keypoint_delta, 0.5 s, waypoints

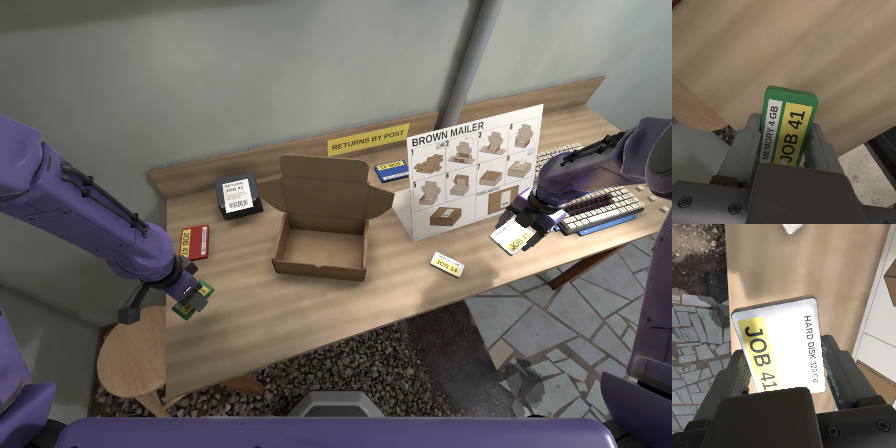R 452 626 408, 0 100 0, -56 0 83, 70. L -318 626 240, 0 100 0, 85 0 -53, 43. Base. Head 0 55. Camera 1498, 0 82 57, 100 0 0

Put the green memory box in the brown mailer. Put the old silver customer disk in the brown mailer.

R499499500497500505503500495 L522496664501500513499500487 B500500500
